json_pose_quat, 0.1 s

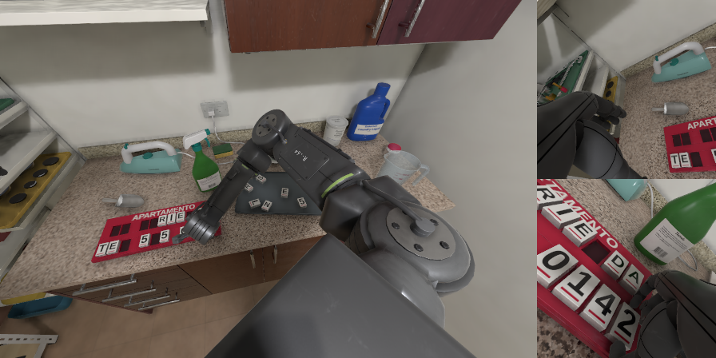R 475 -98 928, 0 0 -100, 89 -45 0, 27, tips 13 12 90, 13 67 91, 5 37 53, -8 36 47, -18 35 42. L 546 166 1295, 0 0 -100, -100 0 0, 81, tips 13 10 103, 18 -89 104, 3 -90 105, -11 -90 102, -24 -88 86. Base. Head -41 48. Camera 114 -51 1524, 50 -44 -75, -66 -75 0
{"right": {"position": [0.475, -0.098, 0.928], "rotation": [0.000, 0.852, 0.523, -0.001], "gripper": 0.027, "thumb": [0.013, 0.012, 0.090], "index": [0.013, 0.067, 0.091], "middle": [0.005, 0.037, 0.053], "ring": [-0.008, 0.036, 0.047], "little": [-0.018, 0.035, 0.042]}, "left": {"position": [0.546, 0.166, 1.295], "rotation": [0.001, 0.708, -0.707, -0.001], "gripper": 0.081, "thumb": [0.013, 0.010, 0.103], "index": [0.018, -0.089, 0.104], "middle": [0.003, -0.090, 0.105], "ring": [-0.011, -0.090, 0.102], "little": [-0.024, -0.088, 0.086]}, "base": [0.000, 0.000, 0.000], "head": [-0.719, 0.839]}

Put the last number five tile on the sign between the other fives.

{"right": {"position": [0.473, -0.103, 0.947], "gripper": 0.032, "thumb": [0.013, 0.009, 0.091], "index": [0.012, 0.070, 0.091], "middle": [0.005, 0.037, 0.058], "ring": [-0.008, 0.034, 0.051], "little": [-0.018, 0.034, 0.047]}, "left": {"position": [0.547, 0.166, 1.295]}, "head": [-0.717, 0.839]}
